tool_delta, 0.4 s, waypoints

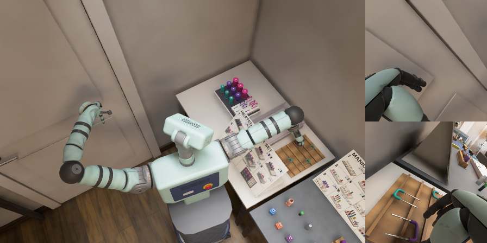R 568 1571 722, 24 97 10, 30 2 -95, 29, tips 13 11 104, 13 68 105, 6 37 62. L -520 1203 746, 0 100 0, 32 0 -95, 81, tips 13 10 103, 18 -89 104, 3 -90 105. Base. Camera 1617, -7 87 49, 100 8 0

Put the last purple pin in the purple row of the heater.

R498501501500498480499t500500500i500500500m500500500 L500500500500500500500 B500500500
